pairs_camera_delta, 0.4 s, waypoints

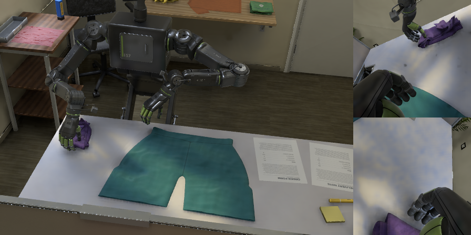R -464 120 1918, 3 68 73, -35 70 -63, 43, tips 15 18 124, 21 75 125, 4 76 125, -12 76 122, -27 77 109. L -112 1 1905, -4 80 59, 91 -22 36, 49, tips 15 -15 124, 21 -79 125, 4 -79 125, -12 -79 122, -27 -81 110. Base. Camera 2027, 4 -80 -60

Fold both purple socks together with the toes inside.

R: position x=+1 y=-33 z=-21 rotation rx=-4.2 ry=-5.8 rz=-2.9 grip=+1 thumb thumb_x=+0 thumb_y=+0 thumb_z=+0 index index_x=+0 index_y=+0 index_z=+0 middle middle_x=+0 middle_y=+0 middle_z=+0 ring ring_x=+0 ring_y=+0 ring_z=+0 little little_x=-1 little_y=-1 little_z=+0 | L: position x=+0 y=+0 z=+0 thumb thumb_x=+0 thumb_y=+1 thumb_z=+0 index index_x=+0 index_y=+0 index_z=+0 middle middle_x=+0 middle_y=+0 middle_z=+0 ring ring_x=+0 ring_y=+0 ring_z=+0 little little_x=+0 little_y=+1 little_z=+0 | base forward=+0 left=+0 turn_left=+0.0
